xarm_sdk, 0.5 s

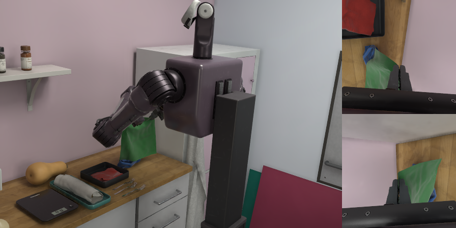R 532 -274 1137, 71 -12 -69, -70 -5 -71, 2. L 532 -75 1137, 68 -8 -73, 73 3 68, 2. Base. Camera -739 1156 1708, 60 -75 -27, -77 -64 6
right.set_servo_cartesian([531.8, -273.6, 1137.0, -134.0, -7.2, -92.9])
right.set_gripper_position(14)
left.set_servo_cartesian([532.5, -74.5, 1136.9, 137.0, 4.4, 87.9])
left.set_gripper_position(13)
base.move(0.0, 0.0, 0.0)

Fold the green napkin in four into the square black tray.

right.set_servo_cartesian([514.4, -273.2, 1126.3, -134.0, -7.2, -92.9])
right.set_gripper_position(22)
left.set_servo_cartesian([514.3, -72.0, 1124.7, 133.5, 4.8, 87.3])
left.set_gripper_position(22)
base.move(0.0, 0.1, 0.0)
